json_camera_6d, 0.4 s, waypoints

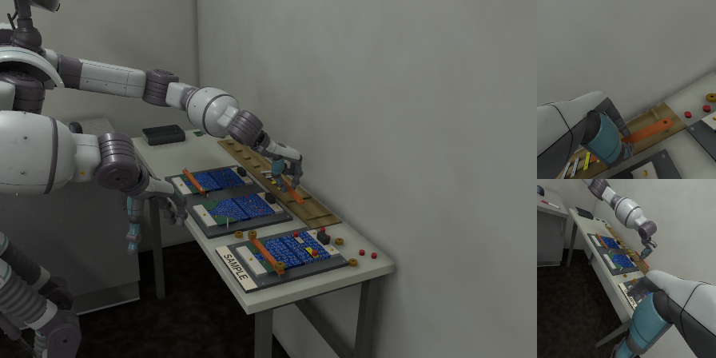R -255 119 1219, -2 90 43, 49 -36 79, 119, tips 21 -14 152, 30 130 154, 6 130 155. L 64 22 1716, 9 88 46, -87 29 -39, 1, tips 22 -43 152, 24 -73 154, 9 -56 79. Base. Camera 824, 2 -91 -42
{"right": {"position": [-0.255, 0.119, 1.219], "rotation": [-0.870, -0.227, 0.438, 0.493, -0.363, 0.791], "gripper": 0.119, "thumb": [0.021, -0.014, 0.152], "index": [0.030, 0.130, 0.154], "middle": [0.006, 0.130, 0.155]}, "left": {"position": [0.064, 0.022, 1.716], "rotation": [0.476, 0.367, -0.799, -0.875, 0.290, -0.388], "gripper": 0.001, "thumb": [0.022, -0.043, 0.152], "index": [0.024, -0.073, 0.154], "middle": [0.009, -0.056, 0.079]}, "base": [0.000, 0.000, 0.000]}

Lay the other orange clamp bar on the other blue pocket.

{"right": {"position": [-0.256, 0.120, 1.219], "rotation": [-0.870, -0.227, 0.438, 0.493, -0.362, 0.791], "gripper": 0.119, "thumb": [0.021, -0.014, 0.152], "index": [0.030, 0.130, 0.154], "middle": [0.006, 0.130, 0.155]}, "left": {"position": [-0.083, 0.035, 1.685], "rotation": [0.506, 0.365, -0.782, -0.859, 0.293, -0.419], "gripper": 0.000, "thumb": [0.023, -0.056, 0.148], "index": [0.026, -0.061, 0.149], "middle": [0.009, -0.056, 0.079]}, "base": [0.000, 0.000, 0.000]}
